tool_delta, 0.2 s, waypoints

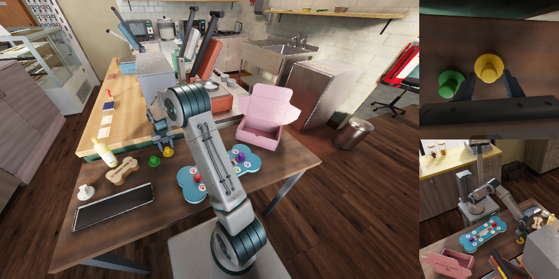R -247 590 547, 0 100 0, 87 0 49, 49. Base. Camera 638, 0 69 72, 100 0 0

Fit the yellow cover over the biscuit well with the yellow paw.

R500500513500500500500 B500500500
